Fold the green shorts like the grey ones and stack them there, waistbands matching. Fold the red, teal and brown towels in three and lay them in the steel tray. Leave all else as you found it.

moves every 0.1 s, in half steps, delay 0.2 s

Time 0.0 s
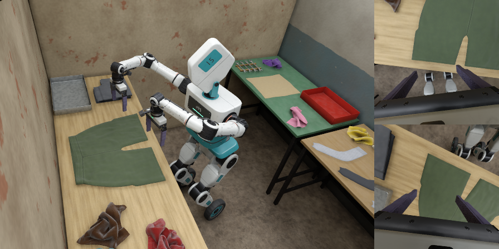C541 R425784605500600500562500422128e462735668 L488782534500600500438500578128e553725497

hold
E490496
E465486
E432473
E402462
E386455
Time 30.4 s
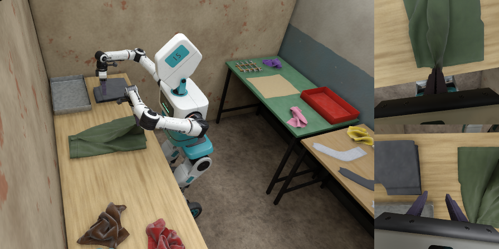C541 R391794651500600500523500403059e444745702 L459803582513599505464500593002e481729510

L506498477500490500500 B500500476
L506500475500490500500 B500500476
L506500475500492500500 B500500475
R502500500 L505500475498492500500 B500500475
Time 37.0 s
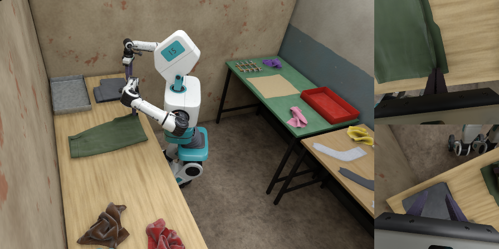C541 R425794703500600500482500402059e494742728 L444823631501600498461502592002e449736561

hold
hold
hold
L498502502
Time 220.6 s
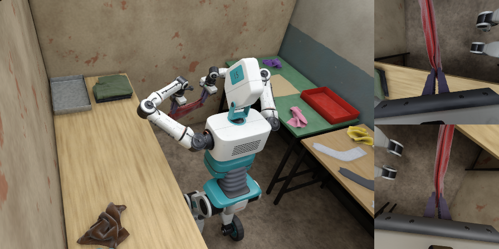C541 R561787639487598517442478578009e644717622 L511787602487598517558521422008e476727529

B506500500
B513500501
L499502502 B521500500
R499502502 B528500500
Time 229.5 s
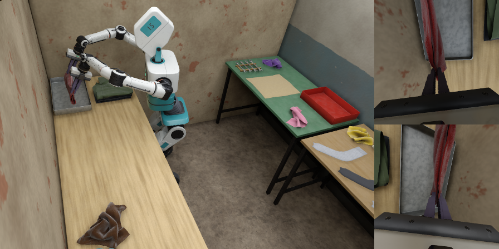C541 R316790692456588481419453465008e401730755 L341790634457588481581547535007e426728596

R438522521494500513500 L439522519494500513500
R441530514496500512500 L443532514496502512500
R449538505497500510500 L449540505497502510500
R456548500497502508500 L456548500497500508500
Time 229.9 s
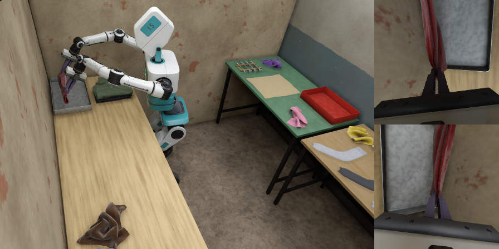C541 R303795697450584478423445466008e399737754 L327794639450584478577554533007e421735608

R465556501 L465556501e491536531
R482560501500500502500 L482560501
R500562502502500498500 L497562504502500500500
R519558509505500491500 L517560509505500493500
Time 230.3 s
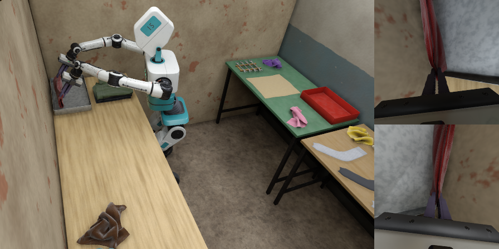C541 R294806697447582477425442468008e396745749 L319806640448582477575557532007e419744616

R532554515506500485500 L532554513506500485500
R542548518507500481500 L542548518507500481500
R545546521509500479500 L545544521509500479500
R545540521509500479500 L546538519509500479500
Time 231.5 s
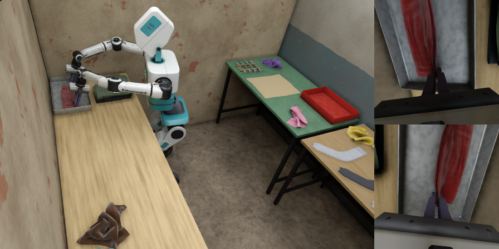C541 R313829705473595488412470462008e395752750 L337829648473595489588530538007e417753614

L500502500
R500502500502500498500
hold
hold
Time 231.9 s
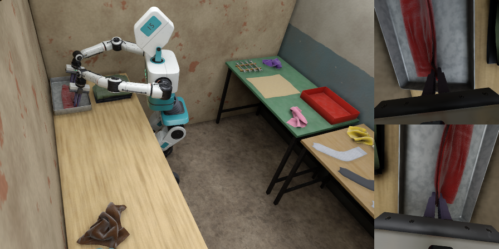C541 R313829705473595488412470462008e395752750 L337829648473596489588529538007e417753614

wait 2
R502500502500500498510 L500500500500500498506
R504500503500500498506 L504500503
R506500503501500496516 L506502503501500496517
R508502503503500492500 L508502501503500494500
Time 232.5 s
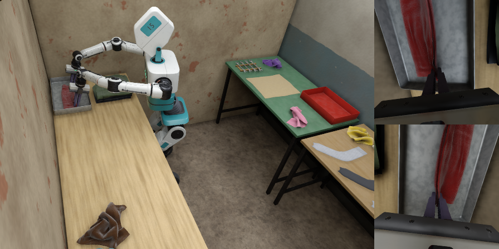C541 R313829705473596489412471462008e395752750 L337829648473596489588529538007e417754615

R510502503503500490516 L512502504505500491522
R512500504503500490500 L512500504503500490500
R513500506503500492516 L513500506503500492500
R515500506503500492500 L513500506503500492500
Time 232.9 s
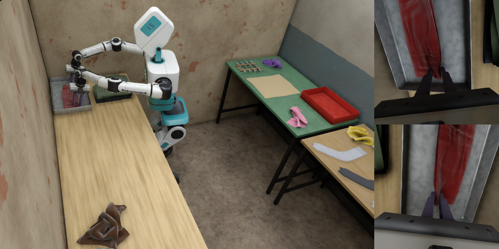C541 R314829706477597490411474462015e395752748 L339829649476597490589526538029e417754615

R515498506505500493500 L515500506503500490500
R515500506503500492500 L517500509503500492500
R517500507503500494500 L515498506503500496500
R517500507503500496500 L515498506503500496500
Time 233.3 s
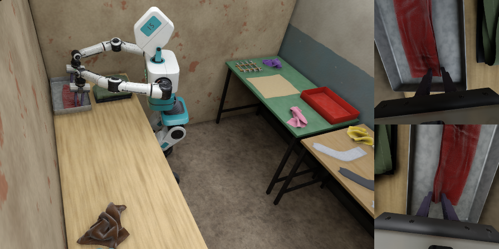C541 R318829707483598493410482461031e395752747 L342829650484598493591518538029e417755616

R515496506503500496500 L515496506501500496503
R511492506 L511494506
R507488505500502500504 L508488503500500500505
R506478503 L506476501
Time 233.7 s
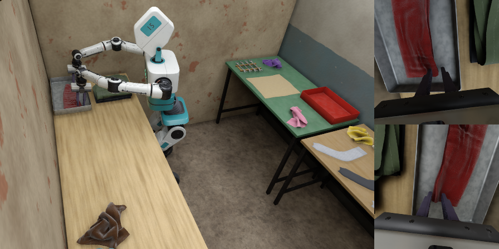C541 R321829709487599495409486461031e395751749 L346829651487599494591514539029e417754615

R502466500498500502509e506476511 L502466500500500502505
R501456496497500504500e508470511 L500456498499500504500
R501450494497500504514 L501450494497500504505
R504444488497500504500 L504444488497500504500
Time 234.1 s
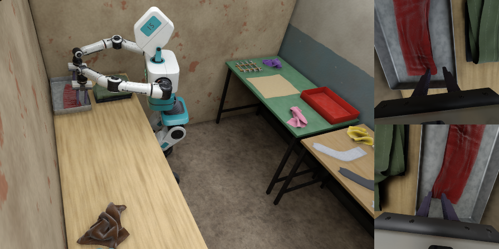C541 R322824709486599494409485461031e396747751 L347824652486599494591515539039e418751613

R506444485497498504500 L506444485497500504500e511458477
R509448481499500504500 L509448481499500504500
R511454479499500504500 L511454479499500504500
R509466481497500504500 L511468481497500504500
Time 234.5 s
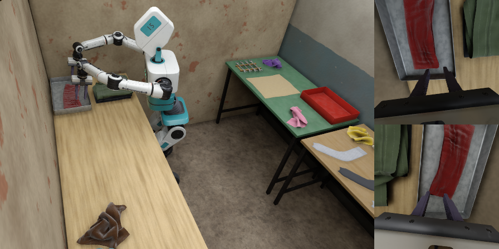C541 R323812707483598492410481461045e398741753 L348812650483598492590519538044e419744609

R508478487497500504500 L508478487497500504500
R505492495
L500496498
L500500500
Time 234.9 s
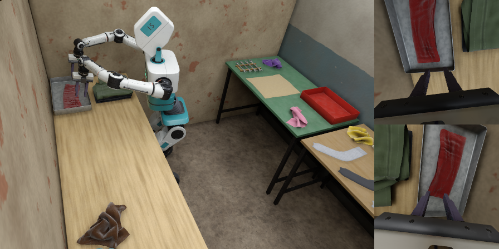C541 R325804703480598491410478462045e399737754 L350804646479597491590522538044e421738603

R500500500
R502498498 L500500498
R507492491 L505494491
R515486482 L515484482
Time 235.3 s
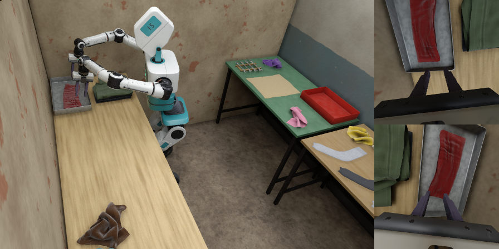C541 R325804703480597491410478462045e399737754 L350804646479597491590522538044e421738603

R527476468498500500500 L525474469498500500500
R541468457 L537468457
R554462451 L546464446
R563462445 L555464439498498498500e538470433
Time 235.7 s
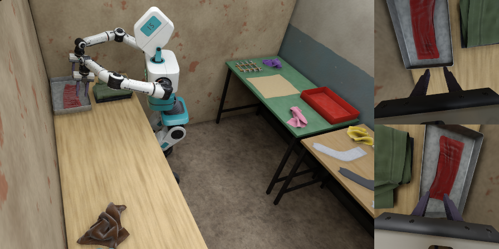C541 R329801699480597491410478462045e400734754 L353801642479597491590523538044e423736598

R569468445 L560468438e544472432
R574474448e513466496 L562474436e551482429
R576478451498498500500e515468496 L564478435500500500500
R579480455e515470496 L566480435
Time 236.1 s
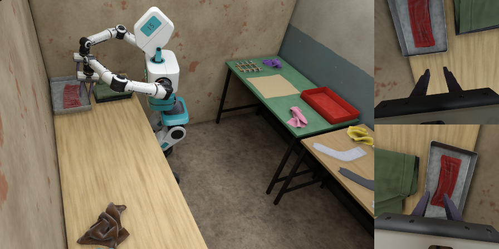C541 R342793687479597490410477462045e402728753 L365793629479597489590523538044e431730583

R583482460500498500500 L568482437500498500500
R582486464 L568486439500498500500
R575490469500498500500 L561490442500498500500
R567492473502498502500 L552492451502498500500
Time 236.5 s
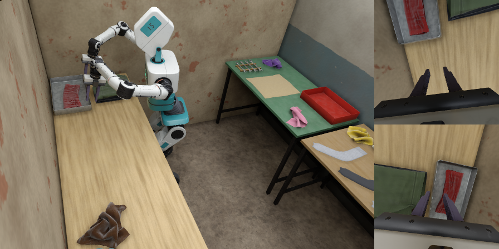C541 R360788677478597490411476461045e405721753 L379788615478597490589524539044e445728566

R551496481 L540494463
R534498487 L528498476500500500500
R515500494 L514500490
R504500499
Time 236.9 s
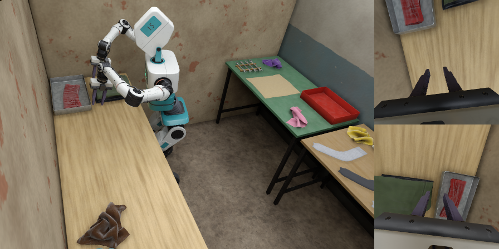C541 R374786671477597490412475460045e408716751 L391786604477597491588525540044e457731556

hold
hold
hold
B499500503
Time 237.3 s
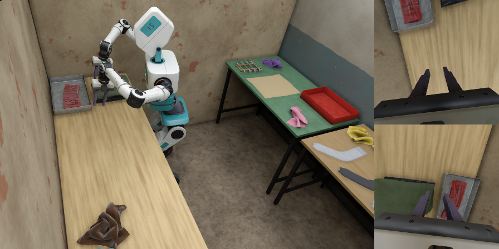C541 R377786671477597490412475460045e408716750 L393786602477597490588525540044e459731554

B498500508
B497500514
B496500521
L500500498 B494500527
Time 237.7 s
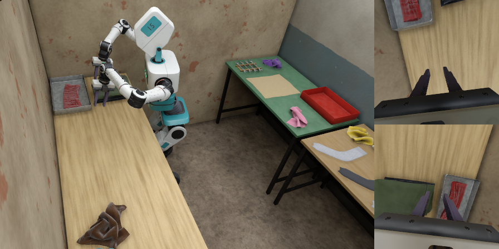C541 R377786669478597490412475459045e407716750 L394786601477597490588525541044e460731554

R500498498 B493500532
B492500537
B490499542
B489499548
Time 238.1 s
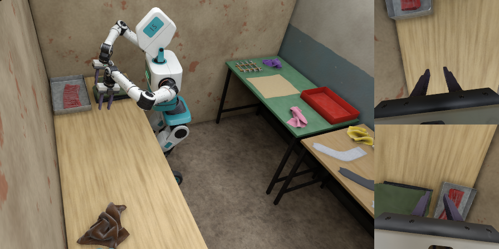C541 R381786659479597488416475451045e405716743 L404786593478597488584525549044e473731552

B489499553
R501500498 L503500499 B488500557
B487500561
B485499565
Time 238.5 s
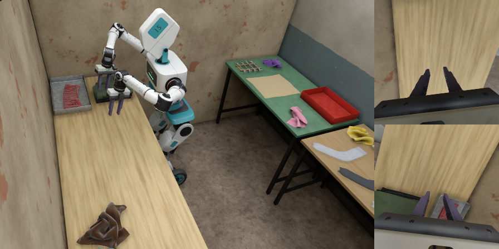C541 R390786643481597485425476439045e401716730 L423786581480597485575525561044e496731551

B485499569
B484499572
B484499575
L501500498500498500500 B483499577
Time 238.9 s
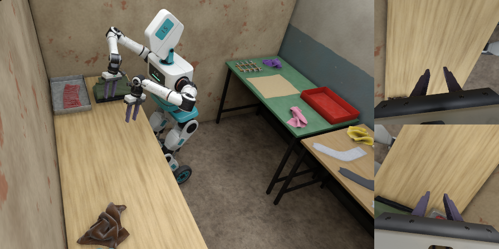C541 R404786626484597482437476426045e398716712 L448786572483597482563525573044e528731556

B482499579
B482498581
B482498583
R500500500 B482498584
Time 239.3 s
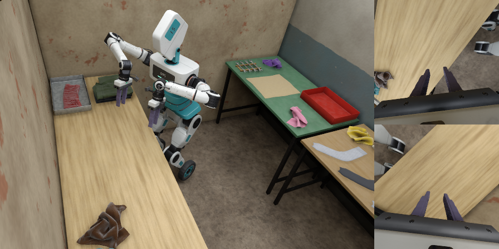C541 R429786606489597478459476412045e401716690 L486786565489597478541525588044e563732569

B482499584
B482499583
B482499583
B482498582
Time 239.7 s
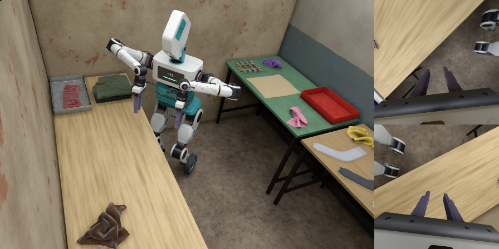C541 R458786594495597476483476405045e409716668 L524786569495597476517525595044e597732593

B482498581
B483499579
B483499577
B484499574
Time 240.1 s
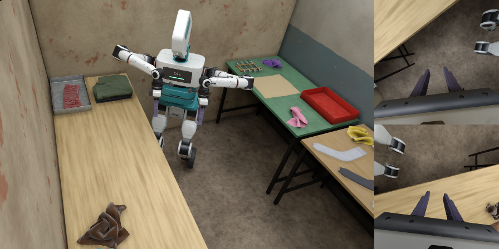C541 R488786590501597476507476403045e422716649 L558786583501597475492525597044e623732624

B484499572
Le498494500 B485499568
B486499565
L498500500 B487499561
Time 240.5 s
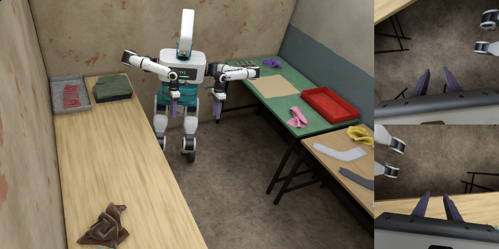C541 R512786593506597476527476407045e438716635 L582786599506597476473525593044e639732657

B488500556
B489500551
R498500500 B490499547
B491499542
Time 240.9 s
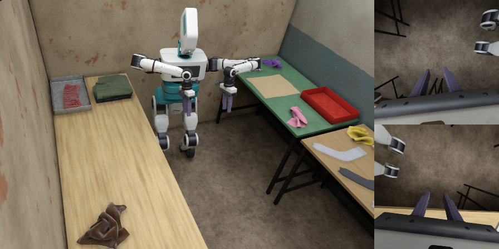C541 R536786600511597478546476414045e453716627 L603786621511597478454525585044e646731687

L498500499 B492500536
B493500531
B494500526
L499500497 B496500520
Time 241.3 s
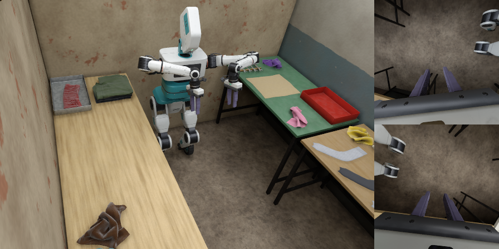C541 R549786606514597480556476421045e464716622 L613786635514597479444525579044e648731707

B497500513
R499502497 L499500497 B498500507
R498500499 B500500502
L500500500500502500500 B505500500
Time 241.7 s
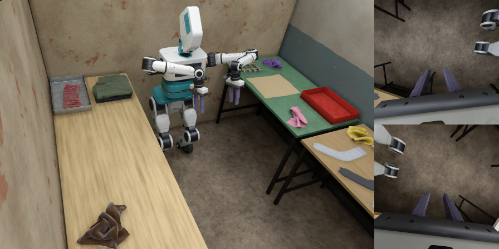C541 R555786610515597480560475424045e469716621 L617786642515597480440525576044e647731717

B512500500
B519500500
B525500500
B532500500
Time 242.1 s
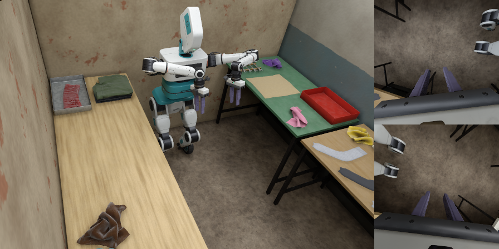C541 R556786607515597480560475424045e470716619 L618786639515597480440525576044e648731716

L500500500 B538500500
B543500500
B548500500
B553500500
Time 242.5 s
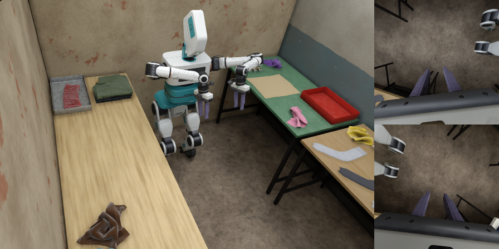C541 R562786593515597480560475424045e476716607 L625786626515597480440525576044e654731704

B558500500
B562500500
B564500500
B567500500
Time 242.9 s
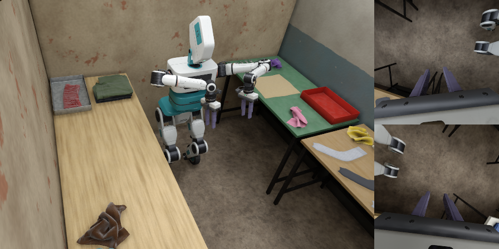C541 R573786571515597480560475424045e486716585 L635786604515597480440525576044e664731683

B569500500
B570500500
B571500500
B571500499
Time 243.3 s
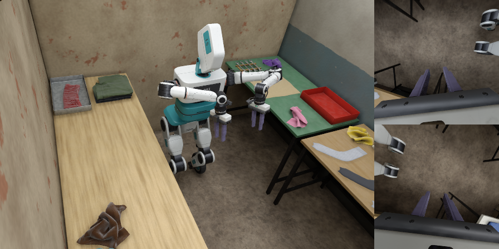C541 R584786548515597480560475424045e499716559 L646786580515597480440525576044e677731656

B570500499
B569500500
B567500500
B564500500
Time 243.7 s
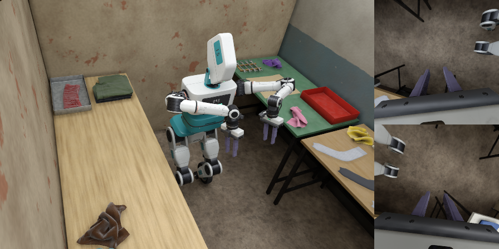C541 R599786515515597480560476424045e512716530 L661786548515597480440525576044e690731627

B561500500
B558500500
B554500500
B548500500
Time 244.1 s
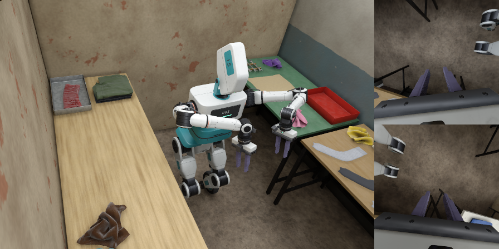C541 R611786490515597481560476424045e525716504 L673786522515597480440525576044e703731601

B543500500
B537500500
B532500500
B525500500
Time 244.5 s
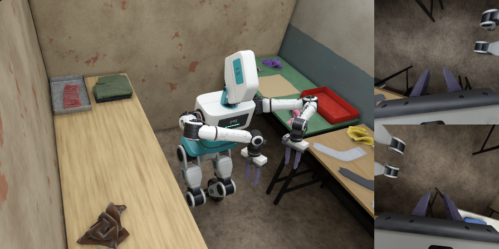C541 R620786471515597481560476424045e534716484 L682786503515597480440525576044e712731581

B519500500
B512500500
hold
B501500497
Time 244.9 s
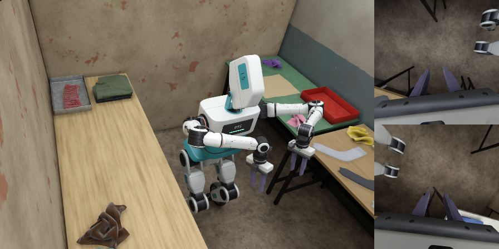C541 R624786461515597481560476424045e539716473 L687786494515597480440525576044e717731570

B502500492
B504500486
B505500480
R498500499 L499500497 B506500474
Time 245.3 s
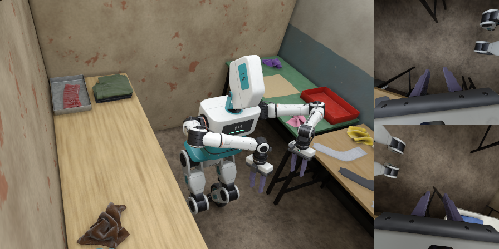C541 R623786460515597480559475423045e538716472 L686786491514597480441525577044e718731567

B508500468
B510500462
B511499456
B511499451
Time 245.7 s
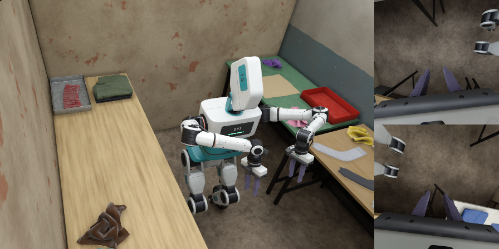C541 R614786455513597479552475418045e532716474 L679786480513597479448525582044e718731555

R498500500 B512499446
B514499442
B515499437
L498500500 B516499433
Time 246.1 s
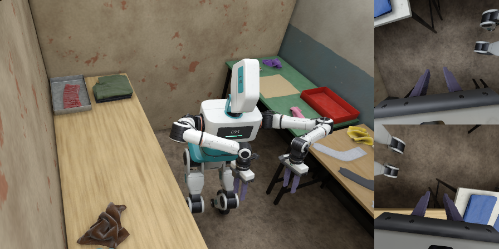C541 R596786447509597477538475411045e519716479 L665786462509597477462525589044e715731531

B517499430
B517499427
L500500498 B518499423
R498500502 B518499421
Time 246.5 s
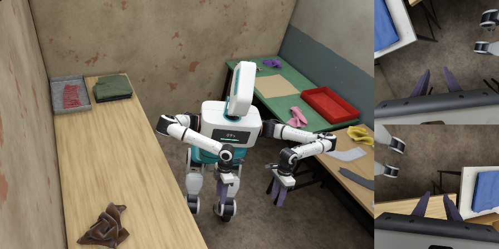C541 R572786441504597476519475405045e503716488 L642786441504597476481525595044e706731499

R498500500 B519499420
B519499418
B520498417
B520498417
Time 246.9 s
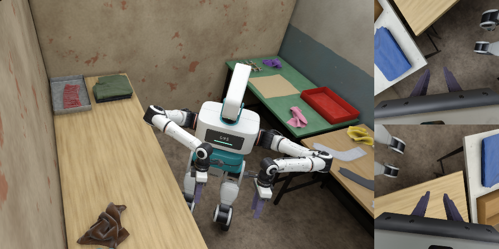C541 R546786441499597475498475403045e487716504 L615786426499597475502525597044e687731465

L498500501 B520498417
B519499417
B519499418
B519499420
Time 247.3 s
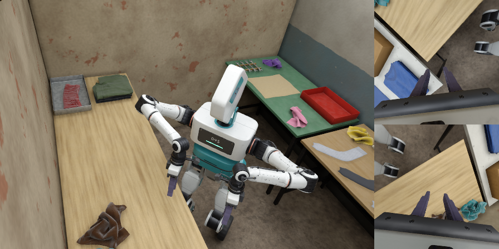C541 R512786449492597477470475408045e475716523 L573786415492597477530524592044e658731435

B519498422
B518498424
B517499427
B516499430
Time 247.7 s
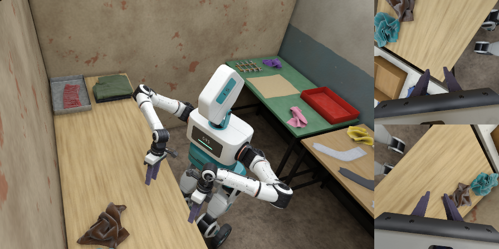C541 R486786463487597479449475418045e469716545 L537786415486597480552524582044e623731414

B515499434
B515499438
B514500442
L501500498 B512500447
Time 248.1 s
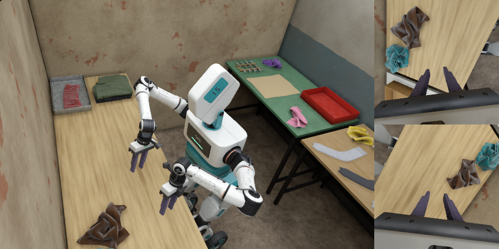C541 R468786481483597483432475430045e468716564 L507786423482597483568525569044e590731403

B511499452
B510499458
R501500498 B509500463
L503500499 B508500469
